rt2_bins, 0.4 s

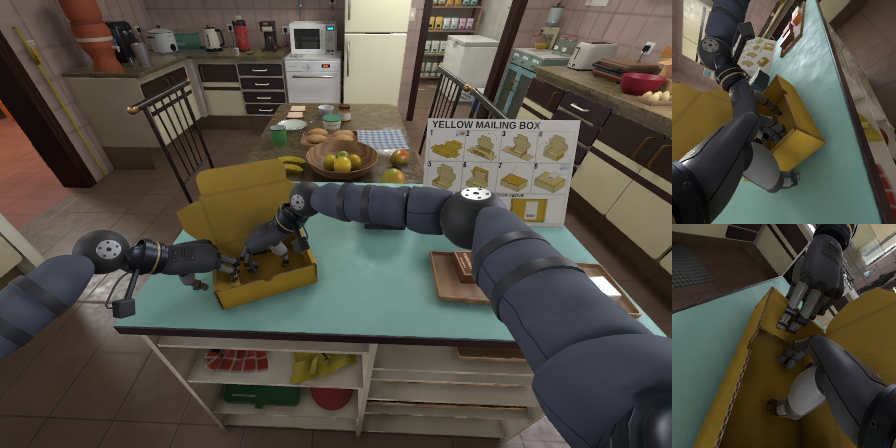R 620 -14 18, 12 1 -99, 18 98 3, 56, tips 13 7 124, 24 79 126, 6 77 125, -10 40 66, -21 39 60. L 588 96 41, 25 -17 -95, -2 98 -18, 50, tips 15 -14 124, 24 -79 125, 7 -79 125, -10 -40 66, -21 -39 60. Base. Head -19 40. Camera 125 -27 536, 73 -25 -64, -32 -95 0

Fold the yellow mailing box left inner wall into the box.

0 128 128 128 128 128 128 147 129 136 127 127 126 128 128 128 128 128 128 128 128 128 128 128 128 128 128 128 128 123 128 128 128 127 128 127 128 128 128 128 128 128 128 128 128 128 128 128 128 128
